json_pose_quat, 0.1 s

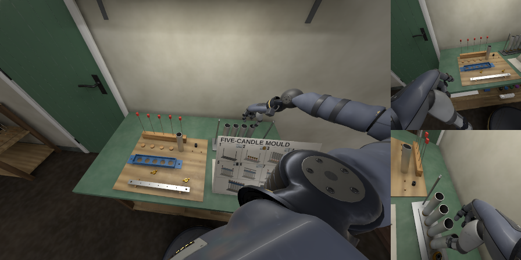R 357 -560 218, 0 0 -100, 100 9 0, 25, tips 15 19 124, 16 75 126, 6 44 74, -10 40 66, -22 39 60. L 400 341 332, -25 -43 -87, -87 50 0, 72, tips 15 12 123, 16 -105 124, 6 -43 74, -10 -40 66, -22 -39 60. Base. Head -35 47. Camera 115 -46 690, 56 -39 -73, -57 -82 0
{"right": {"position": [0.357, -0.560, 0.218], "rotation": [0.000, 0.675, 0.738, 0.002], "gripper": 0.025, "thumb": [0.015, 0.019, 0.124], "index": [0.016, 0.075, 0.126], "middle": [0.006, 0.044, 0.074], "ring": [-0.010, 0.040, 0.066], "little": [-0.022, 0.039, 0.060]}, "left": {"position": [0.400, 0.341, 0.332], "rotation": [0.222, 0.484, -0.836, 0.129], "gripper": 0.072, "thumb": [0.015, 0.012, 0.123], "index": [0.016, -0.105, 0.124], "middle": [0.006, -0.043, 0.074], "ring": [-0.010, -0.040, 0.066], "little": [-0.022, -0.039, 0.060]}, "base": [0.000, 0.000, 0.000], "head": [-0.609, 0.820]}

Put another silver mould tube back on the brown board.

{"right": {"position": [0.348, -0.587, 0.201], "rotation": [0.003, 0.691, 0.723, -0.001], "index": [0.016, 0.074, 0.125], "little": [-0.021, 0.039, 0.059]}, "left": {"position": [0.400, 0.341, 0.333], "index": [0.016, -0.106, 0.124]}}
